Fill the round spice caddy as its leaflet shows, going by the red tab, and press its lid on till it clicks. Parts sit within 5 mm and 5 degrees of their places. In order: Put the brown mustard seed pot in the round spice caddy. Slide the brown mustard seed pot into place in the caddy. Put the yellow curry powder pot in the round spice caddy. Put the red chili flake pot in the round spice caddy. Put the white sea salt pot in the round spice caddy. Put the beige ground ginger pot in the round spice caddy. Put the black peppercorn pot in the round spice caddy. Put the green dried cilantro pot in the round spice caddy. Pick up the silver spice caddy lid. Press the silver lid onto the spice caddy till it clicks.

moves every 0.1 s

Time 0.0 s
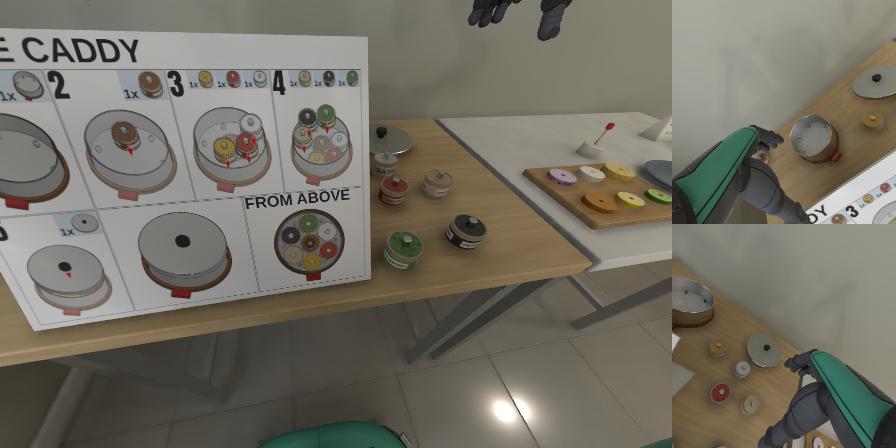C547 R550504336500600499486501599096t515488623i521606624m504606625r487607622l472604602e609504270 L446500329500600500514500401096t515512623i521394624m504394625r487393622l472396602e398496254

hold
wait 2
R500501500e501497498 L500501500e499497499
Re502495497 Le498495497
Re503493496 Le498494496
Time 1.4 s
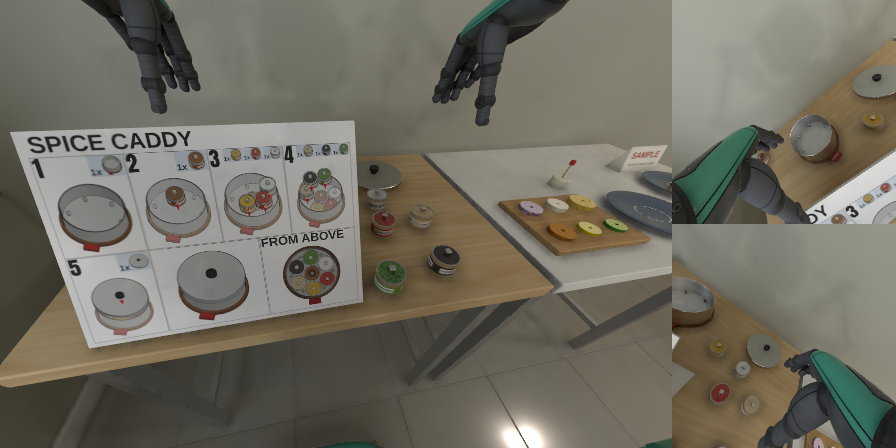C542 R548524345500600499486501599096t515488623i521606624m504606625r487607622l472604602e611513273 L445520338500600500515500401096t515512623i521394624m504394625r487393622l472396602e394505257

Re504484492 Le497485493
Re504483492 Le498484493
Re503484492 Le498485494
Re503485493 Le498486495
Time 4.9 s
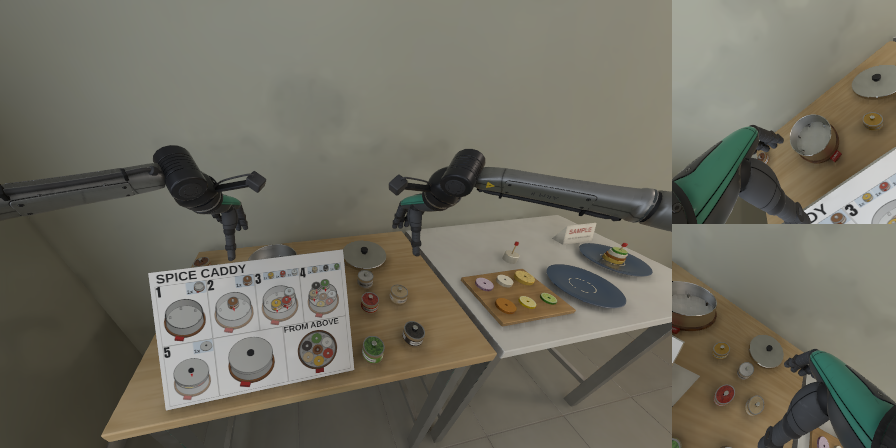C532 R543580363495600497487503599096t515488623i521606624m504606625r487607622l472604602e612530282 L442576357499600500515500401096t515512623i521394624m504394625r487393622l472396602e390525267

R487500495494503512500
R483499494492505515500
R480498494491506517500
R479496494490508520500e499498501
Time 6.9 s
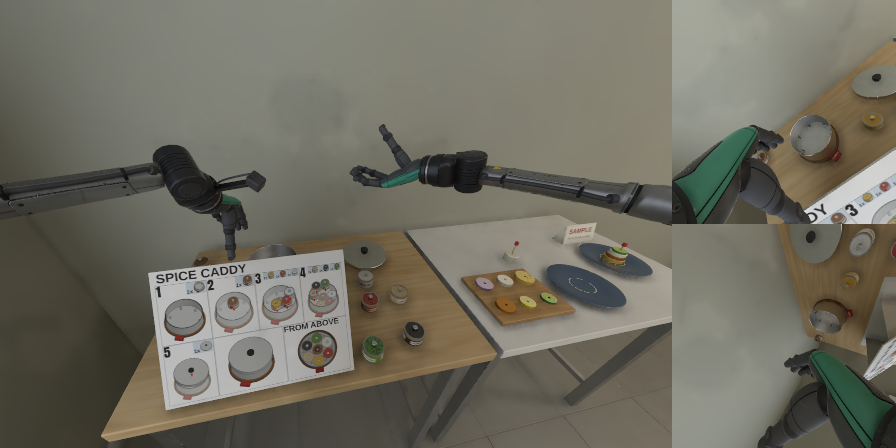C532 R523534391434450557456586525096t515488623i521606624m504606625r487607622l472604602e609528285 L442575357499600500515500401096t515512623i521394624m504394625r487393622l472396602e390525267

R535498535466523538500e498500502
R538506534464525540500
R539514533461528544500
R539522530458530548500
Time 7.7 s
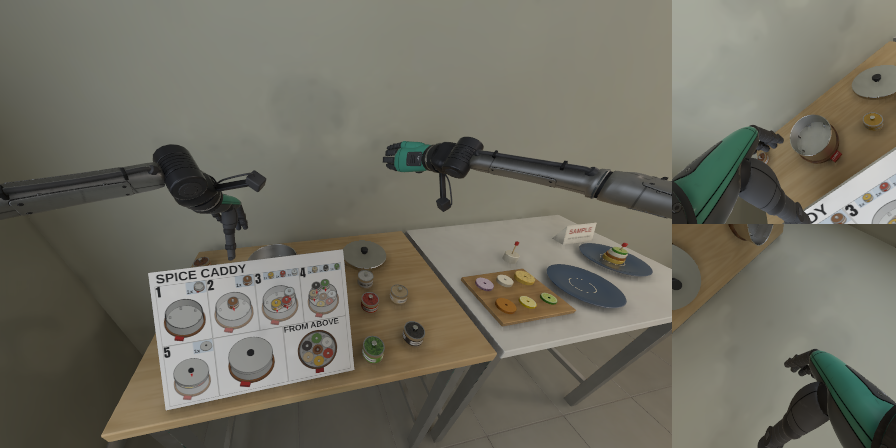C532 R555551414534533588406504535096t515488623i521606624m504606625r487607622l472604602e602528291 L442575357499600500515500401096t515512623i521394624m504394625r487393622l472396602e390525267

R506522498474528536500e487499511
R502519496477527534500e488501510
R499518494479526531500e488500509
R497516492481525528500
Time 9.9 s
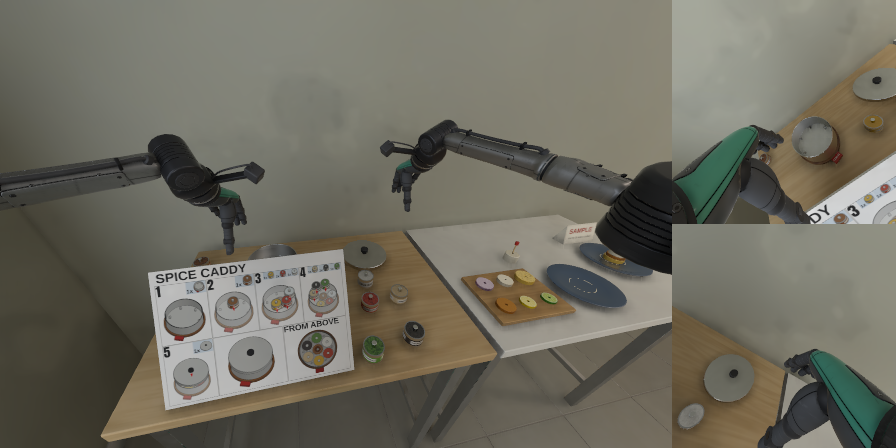C532 R549571402500600503495497600096t515488623i521606624m504606625r487607622l472604602e590528300 L442570357500600500515500401096t515512623i521394624m504394625r487393622l472396602e390523267

L500464499e503485498
L500465500e504486499
L501472500
L501484500
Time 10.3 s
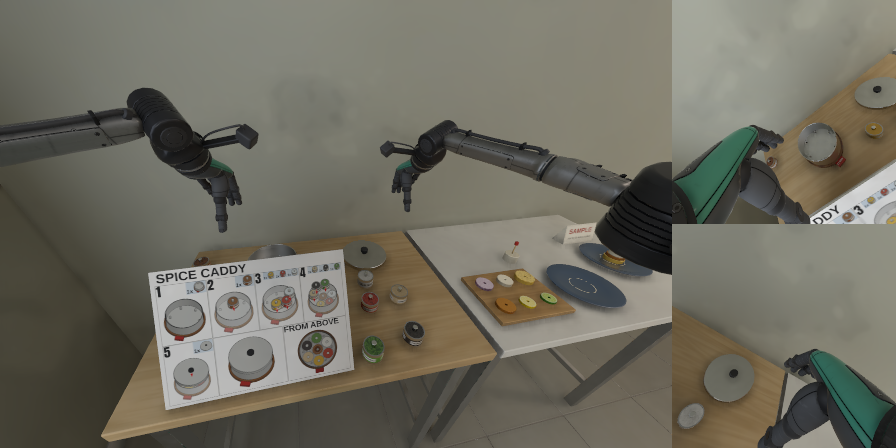C532 R549571402500600504495496600096t515488623i521606624m504606625r487607622l472604602e590529300 L442556357500600500515500401096t515512623i521394624m504394625r487393622l472396602e391518267

hold
hold
hold
B501500503
B503501510
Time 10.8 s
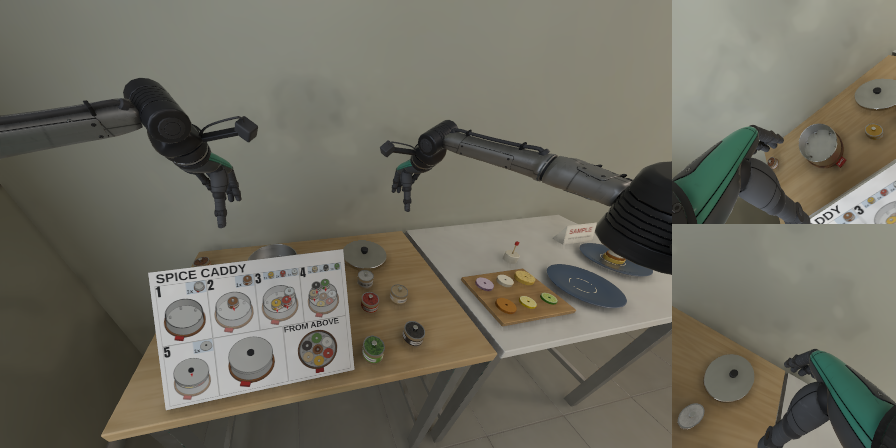C532 R549571402500600504495496600096t515488623i521606624m504606625r487607622l472604602e590529300 L442555357500600500515500401096t515512623i521394624m504394625r487393622l472396602e392517267

B506503521
B509505532
B513506543
B516508553
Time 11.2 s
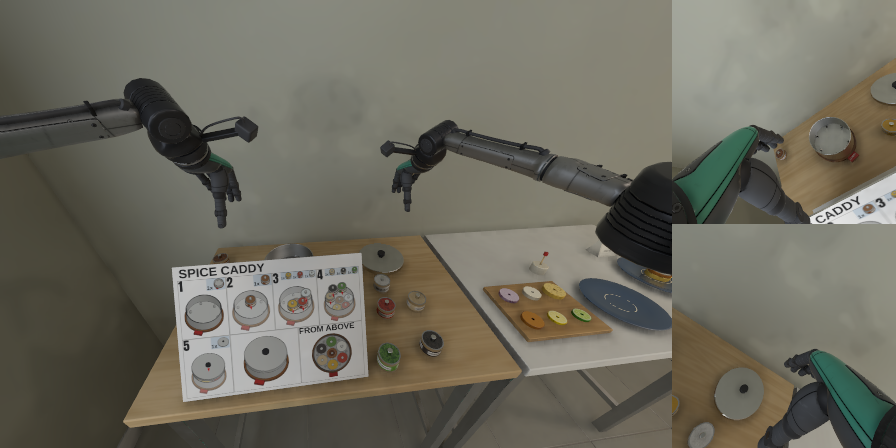C532 R549571402500600504495496600096t515488623i521606624m504606625r487607622l472604602e590529301 L442555357499600500515500401096t515512623i521394624m504394625r487393622l472396602e391517267

B518509561
B519511568
B521511574
B523512578
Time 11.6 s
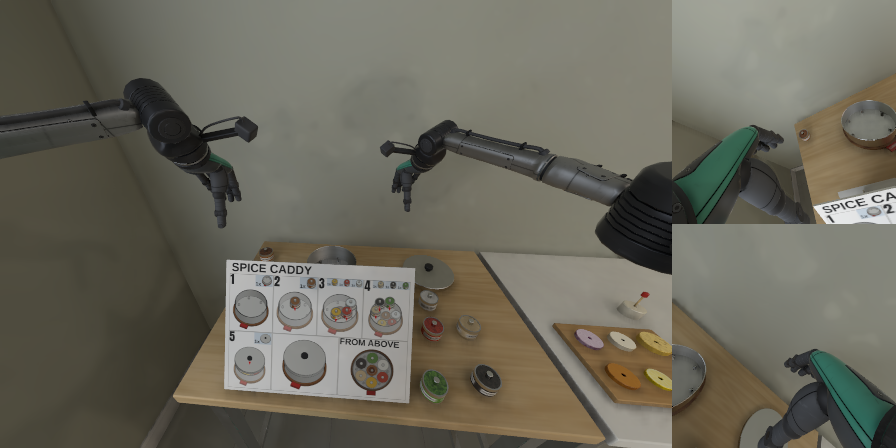C532 R549571402500600503495497600096t515488623i521606624m504606625r487607622l472604602e590529300 L442555357499600500515500401096t515512623i521394624m504394625r487393622l472396602e391517267

B523512580
B523513581
B523512580
B523512577
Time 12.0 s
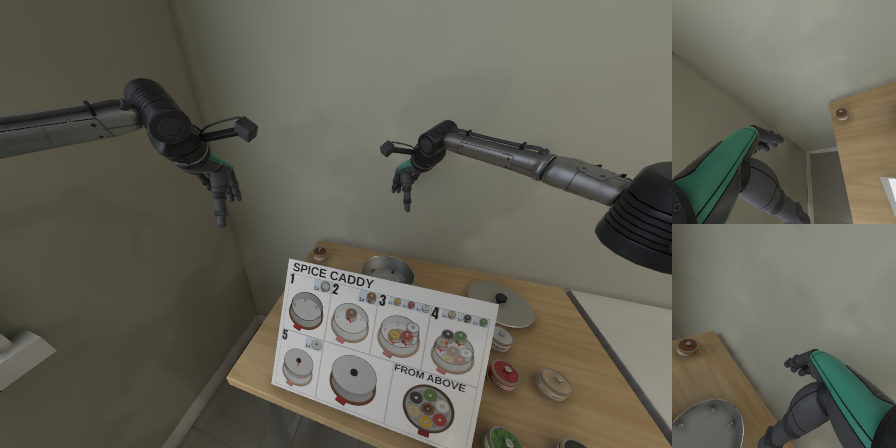C532 R549571402500600503495497600096t515488623i521606624m504606625r487607622l472604602e590529300 L442555357500600500515500401096t515512623i521394624m504394625r487393622l472396602e392517266

B521511573
B519510567
B517509559
B515508550
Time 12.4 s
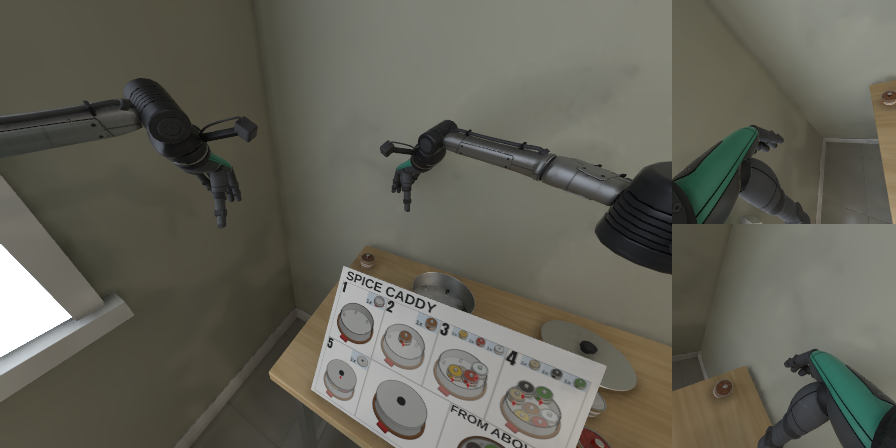C532 R549571402500600503495497600096t515488623i521606624m504606625r487607622l472604602e590528300 L442555357500600500515500401096t515512623i521394624m504394625r487393622l472396602e392517266

B512506540
B509504530
B505502519
hold
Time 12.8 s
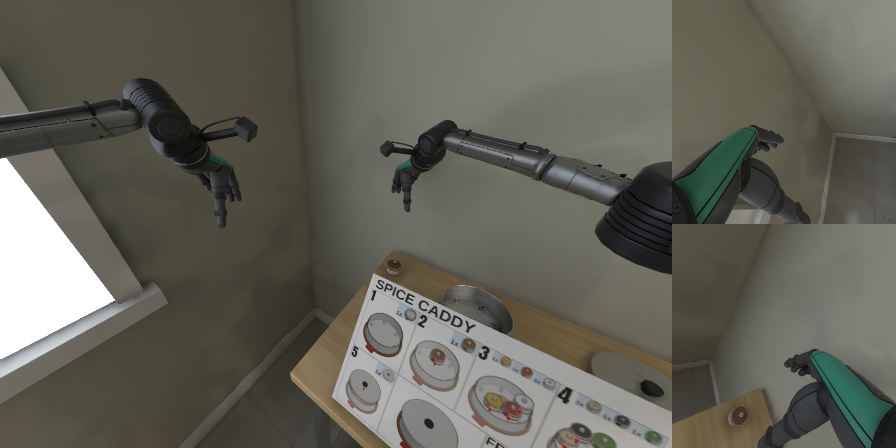C532 R549571402500600503495497600096t515488623i521606624m504606625r487607622l472604602e591528300 L442556357500600500515500401096t515512623i521394624m504394625r487393622l472396602e392517266

hold
hold
hold
hold
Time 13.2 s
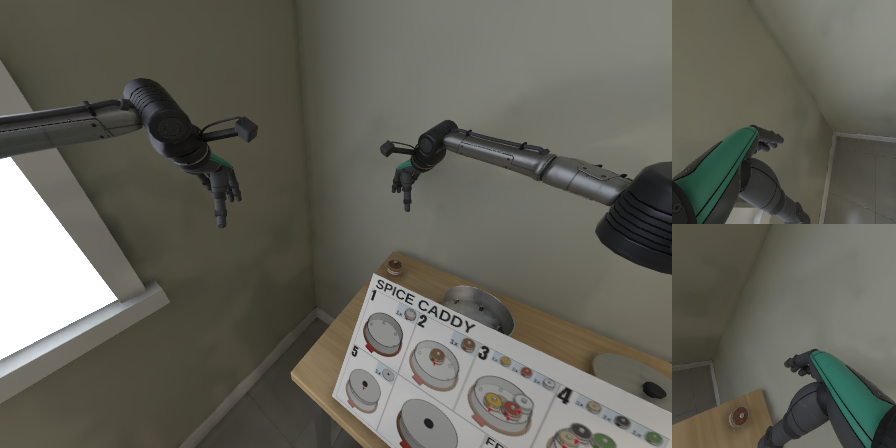C532 R549571402500600504495496600096t515488623i521606624m504606625r487607622l472604602e590529301 L442555357500600500515500401096t515512623i521394624m504394625r487393622l472396602e391517267

hold
hold
Ri501500500r500489501l500498501
Ri502500500m501500500r500458494l502476507
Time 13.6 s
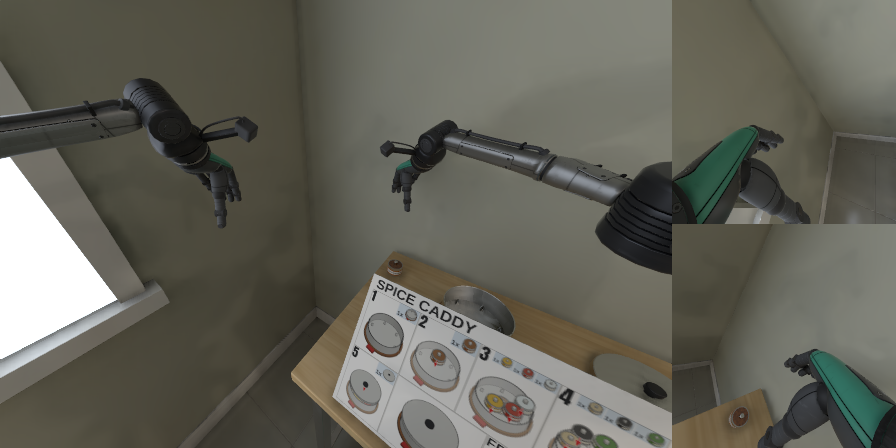C532 R549571402500600504495496600096t515488623i521606624m504606625r488604622l472604603e590529300 L442555357500600500515500401096t515512623i521394624m504394625r487393622l472396602e392517267

Ri502500500m502500500r502437467l506446496
Rm502500500r503451448l507440468
Rr502479458l505464455
Rl501490466
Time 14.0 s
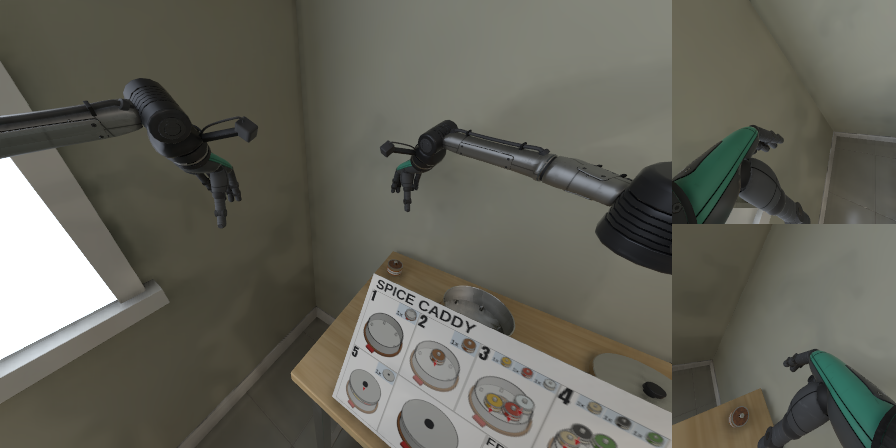C532 R549571402500600504495496600096t515488623i523606624m506606625r490539574l479538576e590529300 L442555357500600500515500401096t515512623i521394624m504394625r487393622l472396602e392517267

hold
Ri500498501r500501495l500501494
R501506500t500506501i500491501m500494500
R502516501t500511501i500486501m500488500
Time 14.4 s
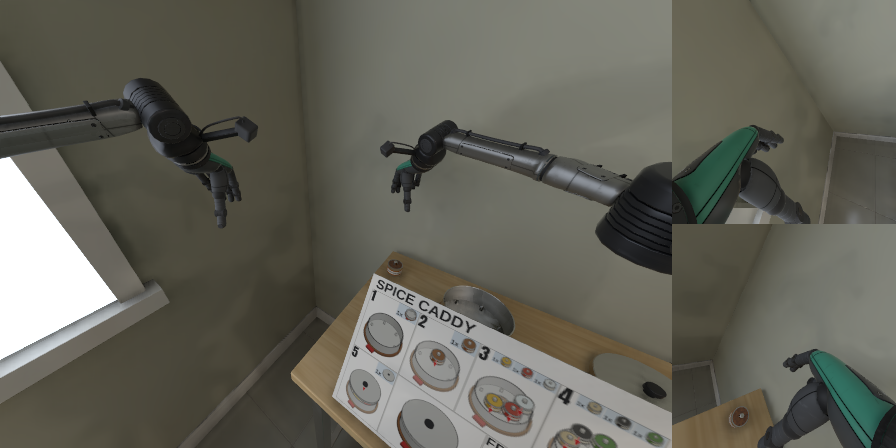C532 R549572402500600504495496600096t515489623i523602625m506605625r490540567l478539560e590529300 L442555357500600500515500401096t515512623i521394624m504394625r487393622l472396602e392517267

R503529502t500512501i501488500m500488500
R504539502t500513500i501490500m500488500
R505546502t500512500i500489500m500488500
R505549503500501500500t500513500i500489500m500488500e498518502
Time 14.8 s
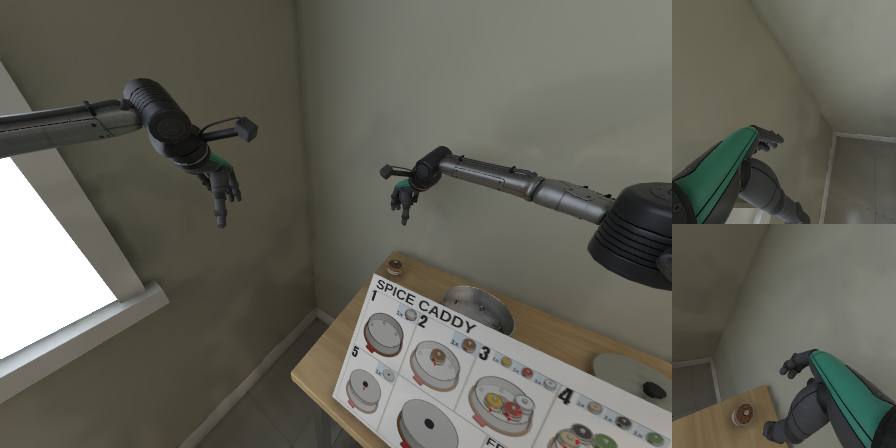C532 R551587403500600503495497600066t515506624i524585626m506588625r490540566l478539560e591535301 L442555357500600500515500401096t515512623i521394624m504394625r487393622l472396602e392517267

R505550503t500512500i500489500m500488500e496517502
R505550503t500511500i500488500m500488500e495519502
R505550503t500510500i500487500m500488500e493519502
R506550503501501500500t500509500i500488500m500488500
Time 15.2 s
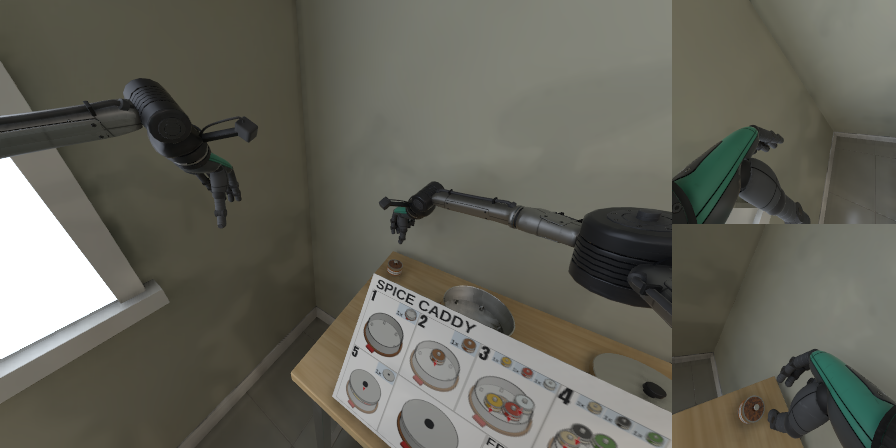C532 R553609404500600503495497600036t515520624i524570626m506572625r490540566l478539560e588543302 L442555357500600500515500401096t515512623i521394624m504394625r487393622l472396602e392517267

R505544503t500510500i500494500m500495500
R505538503t500505500i500497500m500495500
R504530502t500504500m500496500
R503522501t500502499i500498499m500498499
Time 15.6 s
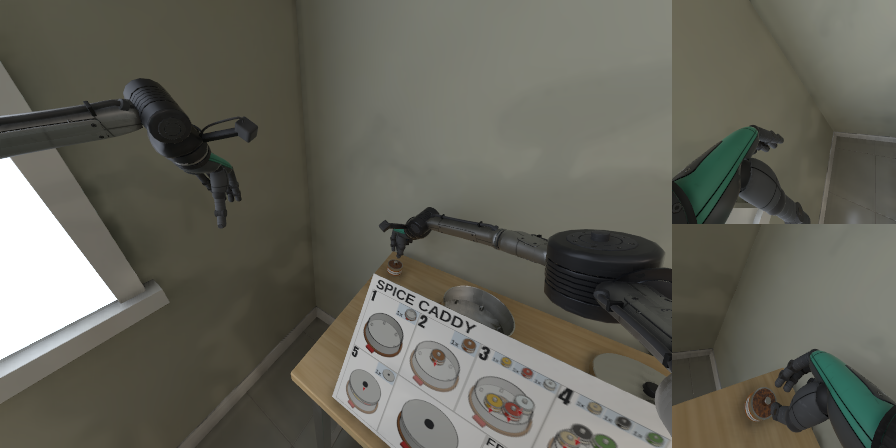C532 R555626405500600504496496600020t515528625i524563626m506564626r490540566l478539560e583551303 L442555357500600500515500401096t515512623i521394624m504394625r487393622l472396602e392517267

R501513501t501508497i499495498m500496498r500500498l500500498
R501506501t500501500i500499500m500499500r501500500l501500500
Rt500505500i500498500m500497500r500500499l501500499
Rt500509498i499496499m500495499r500500497l500501498
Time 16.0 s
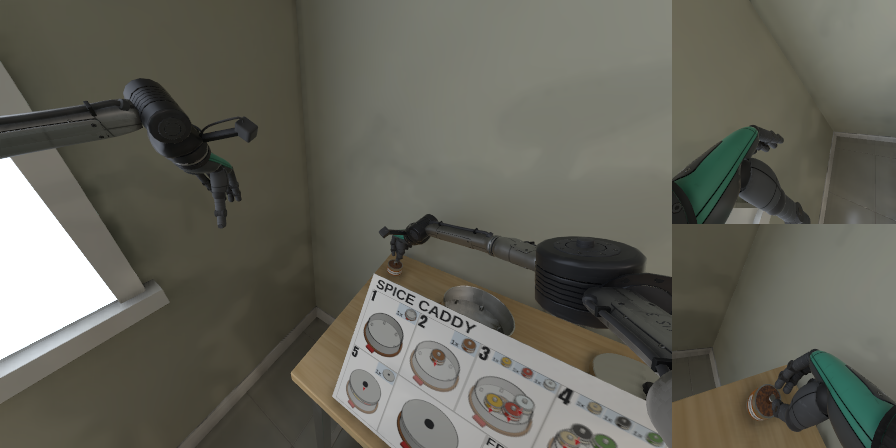C532 R556630405500600504496496600013t516533624i524560625m506561625r491540565l479539559e582554303 L442555357500600500515500401096t515512623i521394624m504394625r487393622l472396602e392517267

Rt499498501i500502501m500501501r500500501l500500501
Ri500504501m500503501r500500502
Ri501504501
hold
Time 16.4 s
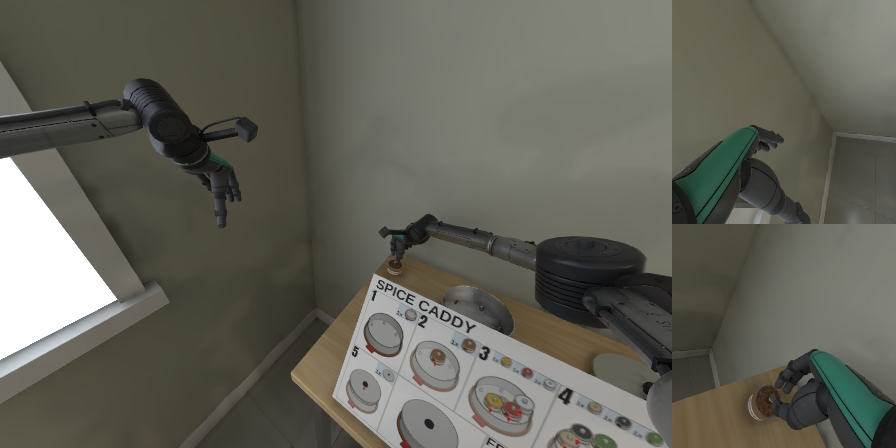C532 R556630405500600504496496600016t514531625i524562626m506562625r490540566l479539560e582554303 L442555357500600500515500401096t515512623i521394624m504394625r487393622l472396602e392517267

hold
hold
R500506500500500501500
R500512500
R500515499
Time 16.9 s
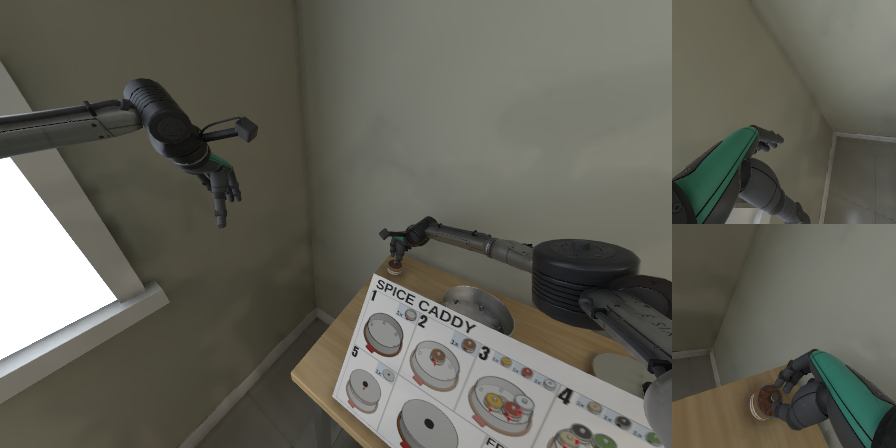C532 R555632406500600504496496600017t514531625i524562626m506562625r490540566l479539560e581555304 L442555357500600500515500401096t515512623i521394624m504394625r487393622l472396602e392517267

R501513500
R500510500
R500506500
R500503500
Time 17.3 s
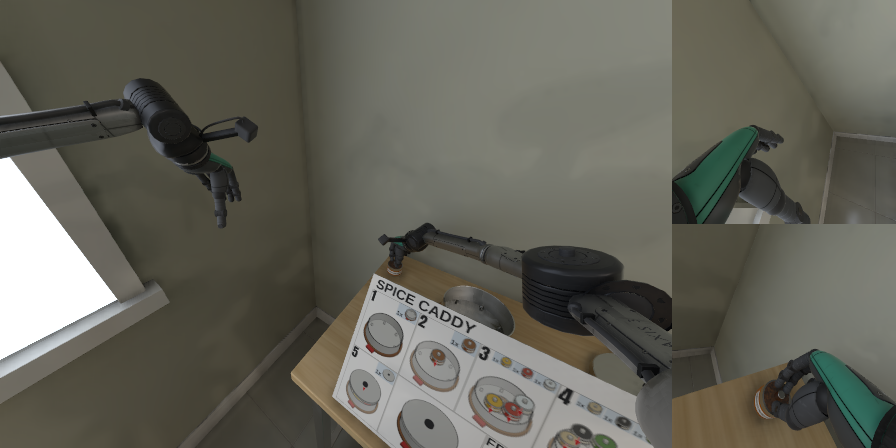C532 R556637405499600504496496600017t514531625i524562626m506562625r490540566l479539560e579558304 L442555357500600500515500401096t515512623i521394624m504394625r487393622l472396602e392517267

hold
Rt501500500
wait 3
Rt501506500i500494500m500495500
hold
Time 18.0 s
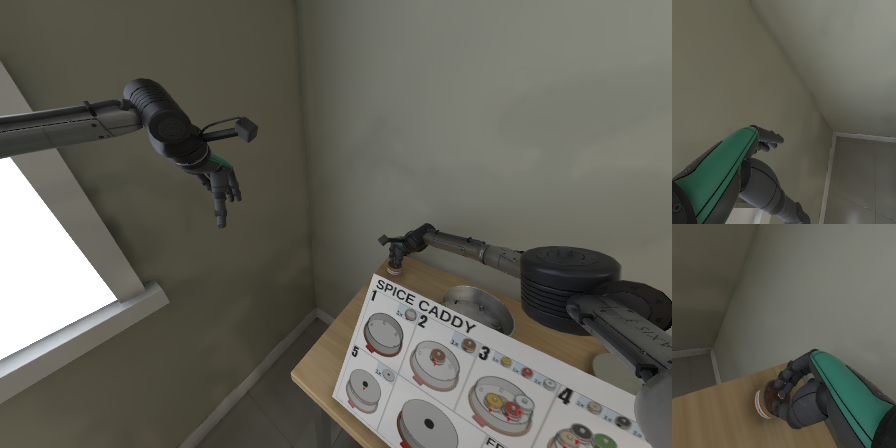C532 R556637406499600504496496600011t515534625i524559626m506560625r490540566l479539560e578558304 L442555357500600500515500401096t515512623i521394624m504394625r487393622l472396602e392517267

Rt500506500i500494500m500495500
Rt500505500i500494500m500495500
Rt500500499i500494500m500500499
Rt500505498i499498498m500498498r500500499l500500499
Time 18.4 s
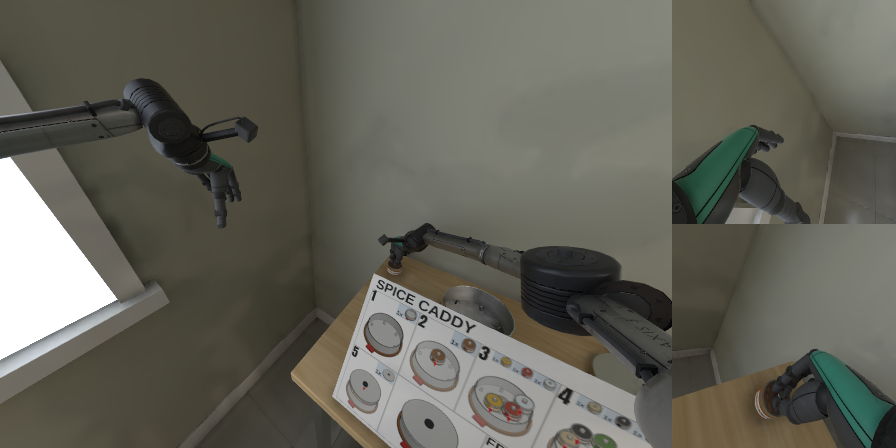C532 R556637406499600504496496600005t515536625i525554627m506558626r490540566l479539560e578558304 L442555357500600500515500401096t515512623i521394624m504394625r487393622l472396602e392517267

Rt500506498i499499498m500497498r500500497l500500497
Ri499500499m500496499
R501495499r500500497l500500497
R503486497i499498500l500501498
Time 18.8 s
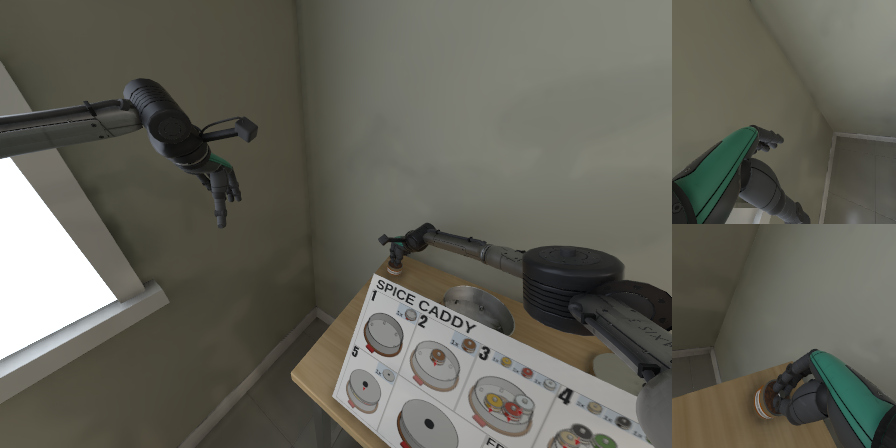C532 R556636405500600504496496600005t515537624i524555626m506558626r490540563l479539556e579558303 L442555357500600500515500401096t515512623i521394624m504394625r487393622l472396602e392517267

R508477491r500501498e525481494
R515473481500501500500e537476488
R523471473
R528470467
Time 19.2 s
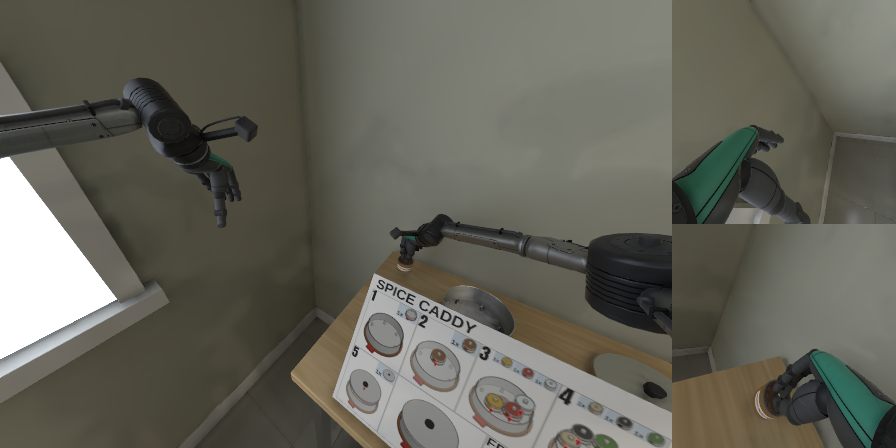C532 R563624397500600505497495600005t515537624i524555626m506558626r490541561l478540555e593549298 L442555357500600500515500401096t515512623i521394624m504394625r487393622l472396602e392517267

R530470465499501500500t501506499r499500499
R530471464l500500499
R530472464499501501500
R530472464t500506498i500497499
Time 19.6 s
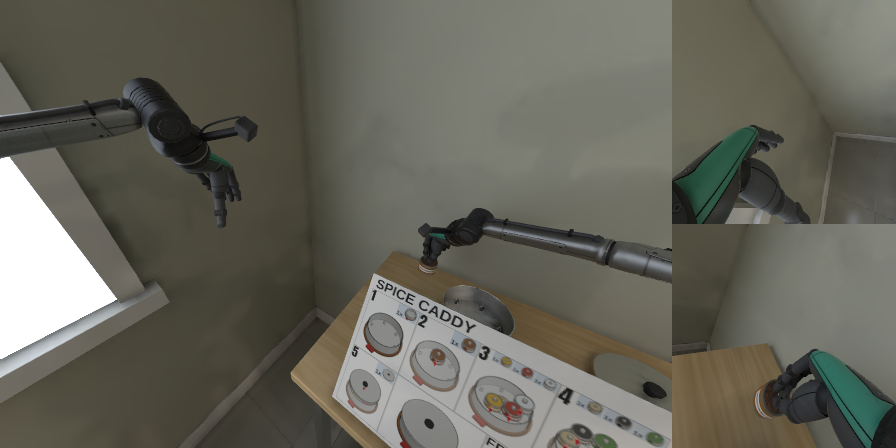C532 R576612382500600505499495600004t516537625i524555626m506558626r490541560l478540554e611543284 L442555357500600500515500401096t515512623i521394624m504394625r487393622l472396602e392517267

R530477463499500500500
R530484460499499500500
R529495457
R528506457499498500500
